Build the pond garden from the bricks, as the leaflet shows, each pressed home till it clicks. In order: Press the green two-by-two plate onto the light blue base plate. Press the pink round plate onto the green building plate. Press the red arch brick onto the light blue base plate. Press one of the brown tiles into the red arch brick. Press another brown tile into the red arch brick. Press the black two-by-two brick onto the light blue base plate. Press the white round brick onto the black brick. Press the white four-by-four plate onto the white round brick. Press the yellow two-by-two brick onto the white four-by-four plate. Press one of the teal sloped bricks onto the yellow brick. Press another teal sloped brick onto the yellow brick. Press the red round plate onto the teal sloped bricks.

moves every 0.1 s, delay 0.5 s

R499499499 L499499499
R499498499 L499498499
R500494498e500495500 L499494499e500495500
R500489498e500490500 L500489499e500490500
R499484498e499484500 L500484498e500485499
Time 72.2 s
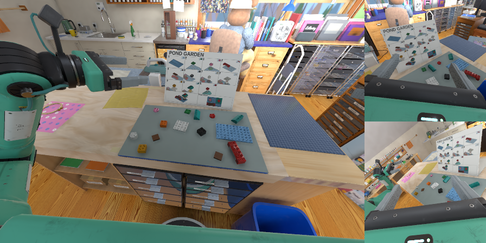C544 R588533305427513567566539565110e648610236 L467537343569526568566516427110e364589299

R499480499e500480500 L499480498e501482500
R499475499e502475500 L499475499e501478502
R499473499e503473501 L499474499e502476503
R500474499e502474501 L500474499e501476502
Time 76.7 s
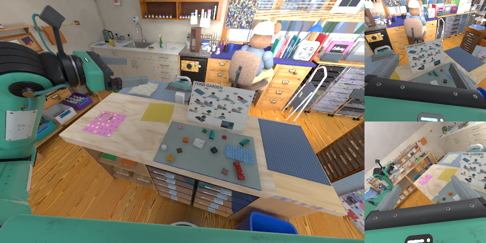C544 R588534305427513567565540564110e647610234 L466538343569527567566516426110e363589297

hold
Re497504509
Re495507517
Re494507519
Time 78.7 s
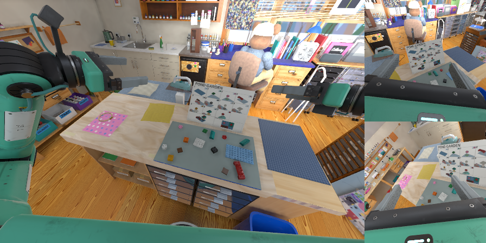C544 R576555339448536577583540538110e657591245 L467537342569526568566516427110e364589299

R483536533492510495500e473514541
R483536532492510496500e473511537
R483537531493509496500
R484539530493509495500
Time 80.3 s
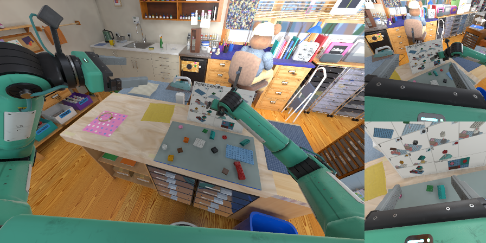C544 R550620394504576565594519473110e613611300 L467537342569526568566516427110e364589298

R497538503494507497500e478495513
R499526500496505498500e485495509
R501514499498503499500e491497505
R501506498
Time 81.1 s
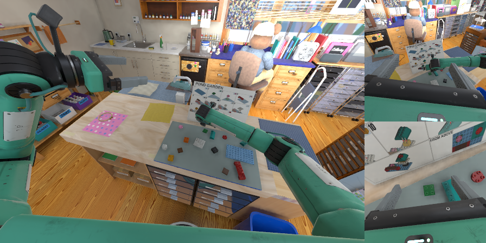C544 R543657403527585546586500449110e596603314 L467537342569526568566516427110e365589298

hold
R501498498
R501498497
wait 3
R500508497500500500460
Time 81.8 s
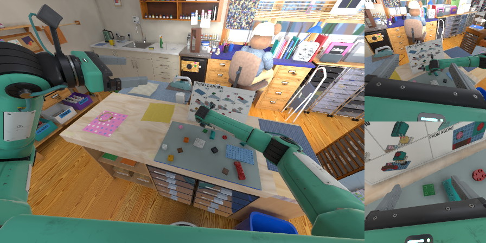C544 R542659403527585545586500448110e595603315 L467537342569526568566516427110e365589298

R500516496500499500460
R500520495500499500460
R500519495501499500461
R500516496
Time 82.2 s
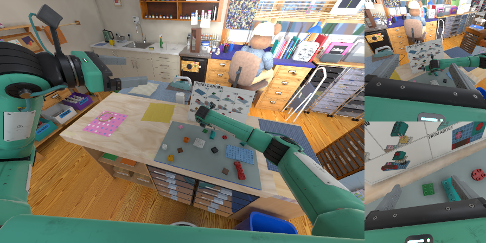C544 R543659402527585545586500448110e596603314 L467537342569526568566516427110e365589298

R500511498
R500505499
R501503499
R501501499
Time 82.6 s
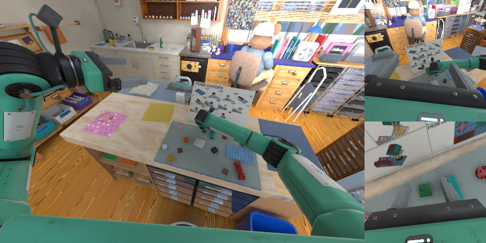C544 R542666401527585545586500449053e595606313 L467537342569526568566516427110e365589298

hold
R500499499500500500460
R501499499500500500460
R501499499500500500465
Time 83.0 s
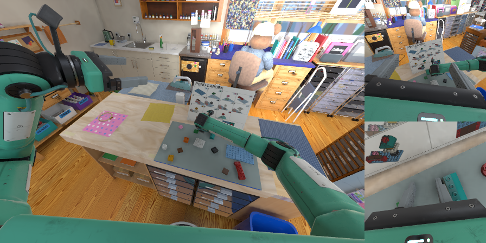C544 R542670401527585546586500450043e594608312 L467537342569526568566516427110e365589298

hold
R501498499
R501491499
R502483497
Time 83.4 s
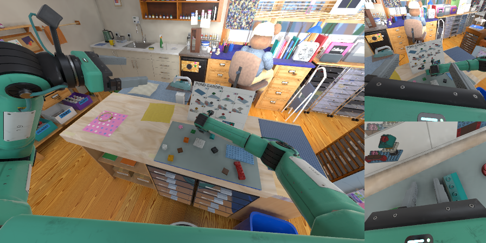C544 R542671401527585545586500450024e594608312 L467537342569526568566516427110e365589298

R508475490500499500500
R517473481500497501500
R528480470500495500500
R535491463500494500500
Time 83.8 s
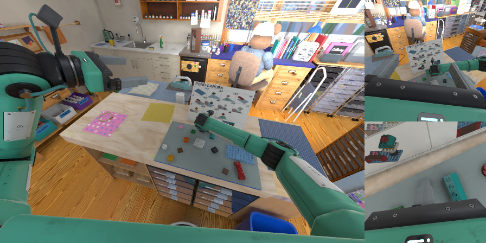C544 R542671401527585545586500450000e594608312 L467537342569526568566516427110e365589298

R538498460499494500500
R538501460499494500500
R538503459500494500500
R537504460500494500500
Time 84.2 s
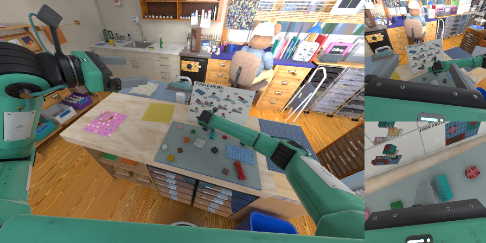C544 R547660395525585546588501452000e602605311 L467537342569526568566516427110e365589298

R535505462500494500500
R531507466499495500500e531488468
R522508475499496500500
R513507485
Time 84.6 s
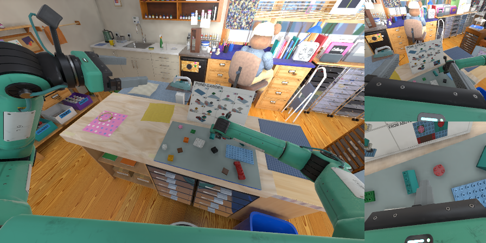C544 R562659379521585548592500460000e622604298 L466537342569526568566516427110e364589298

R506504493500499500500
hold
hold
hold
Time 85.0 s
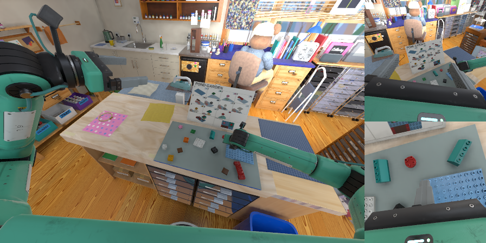C544 R576662364517585550595500468000e638600283 L466537342569526568566516427110e364589298

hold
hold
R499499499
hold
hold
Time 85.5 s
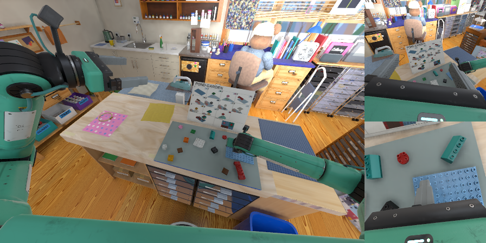C544 R578664362516585550595500470000e642598278 L467537342569526568566516427110e364589298

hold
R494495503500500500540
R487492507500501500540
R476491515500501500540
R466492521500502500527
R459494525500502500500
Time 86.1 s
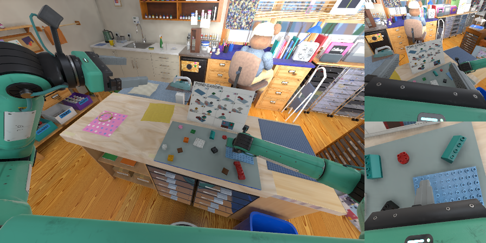C544 R578664362516585550595500470000e642599278 L467537342569526568566516427110e364589298

R457496526500502500500e461509537
R456497526500502500500e459507536
R457499526501502500500e457507532
R457500526501502500500
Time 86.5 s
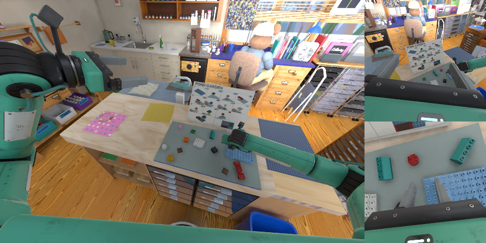C544 R571661367516585550595500468048e637600283 L466537342569526568566516427110e364589298

R457500526
R457501526500502500500
R458502526
R460503525501502500500
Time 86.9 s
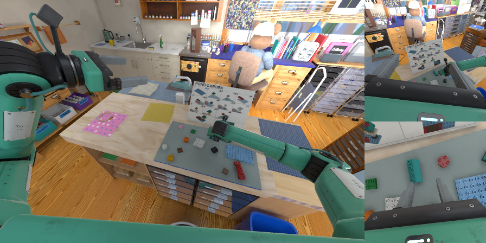C544 R552660378518586549594500465048e622604298 L467537342569526568566516427110e365589298

R465504522e457493519
R475505515501501500500e469488516
R486504509e480491510
R495502503
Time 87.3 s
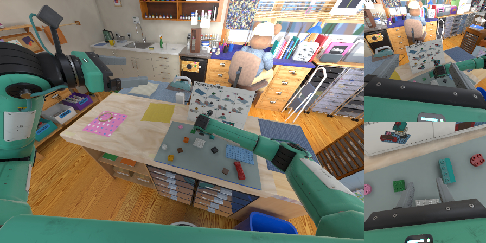C544 R534661390520586548593500462048e602607310 L467537342569526568566516427110e365589298

hold
hold
hold
hold
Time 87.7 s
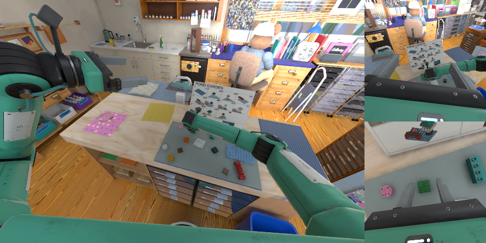C544 R521663398521585548592499460048e585604317 L467537342569526568566516427110e365589298

hold
hold
R502499499
hold
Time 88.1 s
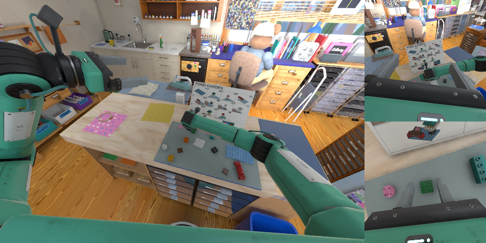C544 R520664399521585548592500461048e583603318 L467537342569526568566516427110e365589298

hold
hold
R501505499
R501510499500499500500
R501513499
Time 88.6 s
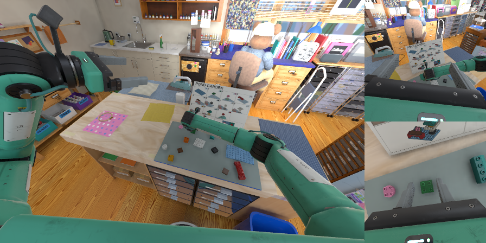C544 R520664399521585548592500461048e583604318 L467537342569526568566516427110e365589298

R501512499
R500510499
R500506499
hold
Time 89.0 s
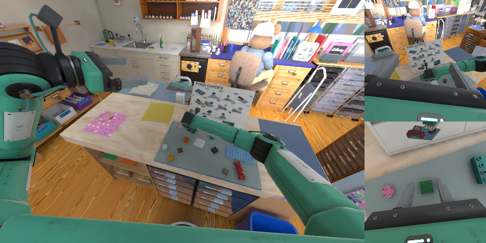C544 R520666399521585548592500461048e583604318 L467537342569526568566516427110e365589298

hold
R501499499500499501460
R502499499500500500460
R501499498500500500460
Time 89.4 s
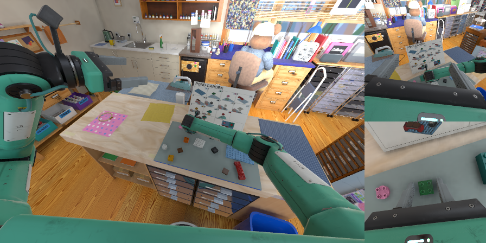C544 R520671399521585548592500461048e582606317 L467537342569526568566516427110e365589298

R500498498500500500469
R501497499
R503491498
R507485495
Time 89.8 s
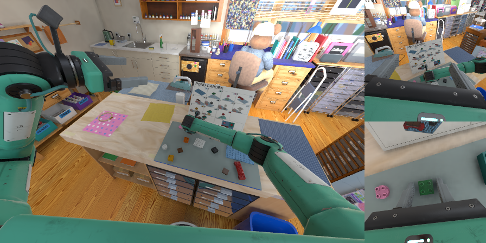C544 R520671399520585548592500462038e582606317 L467537342569526568566516427110e365589298

R520482486500499500500
R534482478500498500500
R543485473
R546489471500499500500
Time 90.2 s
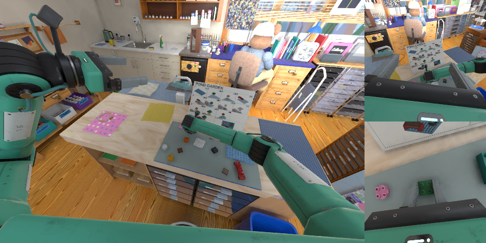C544 R520671399520585548592500462030e582606317 L467537342569526568566516427110e365589298

R546493469500498500500
R546495469
R547496470499498500500
R548497470e545488471
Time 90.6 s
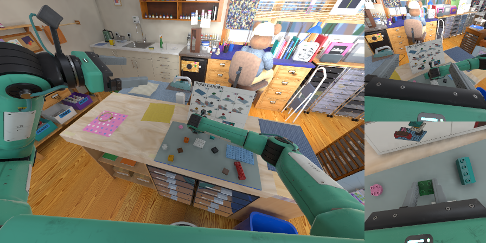C544 R530663393519585549593500463030e593604315 L467537342569526568566516427110e365589298

R547499470500499500500
R546501469500499500500
R543504471500498500500
R538506475
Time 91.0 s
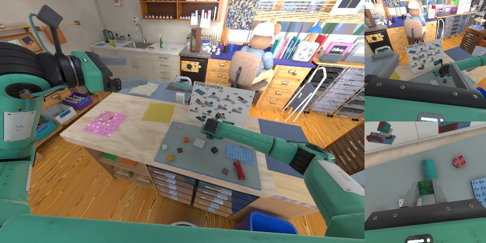C544 R549660380518585550594500466030e614602305 L467537342569526568566516427110e364589298

R527508482500499500500
R515509489
R506505495
hold
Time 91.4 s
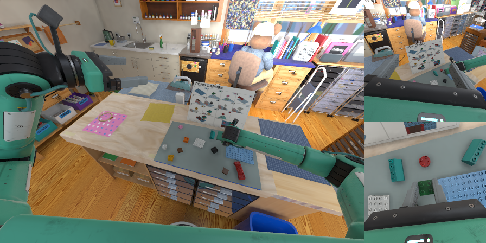C544 R568660368517585550595500468030e633598291 L466537342569526568566516427110e364589298

hold
hold
R500499499
hold
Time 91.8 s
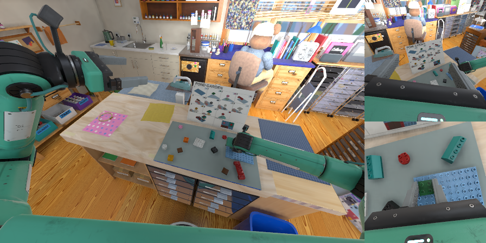C544 R578663362516585550595500469030e642595280 L466537342569526568566516427110e364589298

hold
R499499500
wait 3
R500507498500499500500
R499514498
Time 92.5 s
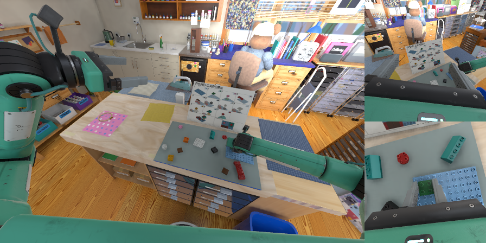C544 R578664362516585550595500469030e642595280 L467537342569526568566516427110e364589298

R499513498500499500500
R500507499
R500505499e498500503
R500505499
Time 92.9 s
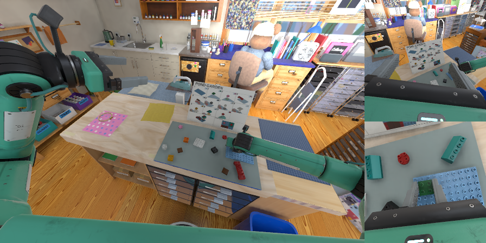C544 R578664362516585550595500469030e642596280 L467537342569526568566516427110e364589298

R500507499
R500508499
hold
hold
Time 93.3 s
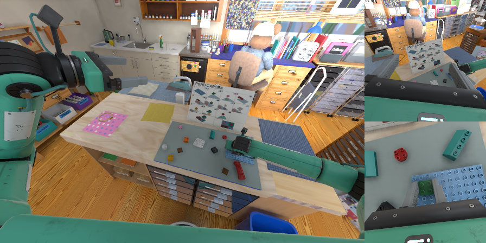C544 R578669362515585550596500471030e641598280 L467537342569526568566516427110e364589298

R500502499
R500498499
R500497499
hold
hold
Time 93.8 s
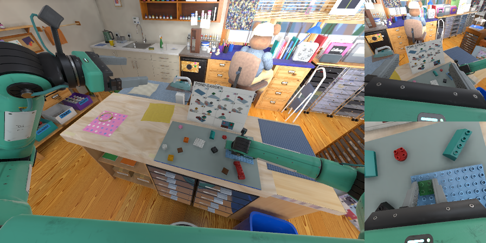C544 R578669362515585551596500471030e641598281 L467537342569526568566516427110e365589299

hold
hold
hold
R500500499
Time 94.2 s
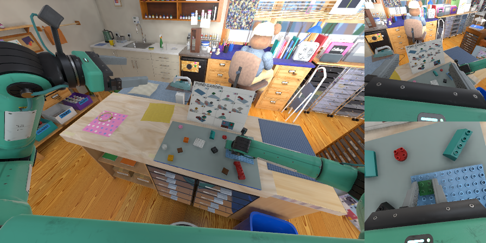C544 R578669362515585550596500471030e641597280 L467537342569526568566516427110e364589298

R500501499500500500510
R500501499500500500506
hold
hold
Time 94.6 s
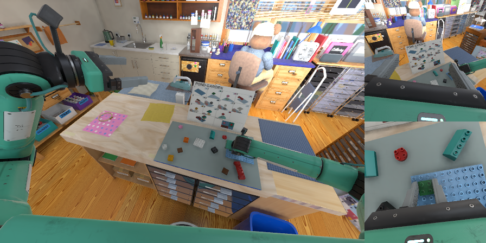C544 R578669362515585550596500471030e641597280 L467537342569526568566516427110e364589298

R500498499
R499491499
R496484501
R482483510500499500500
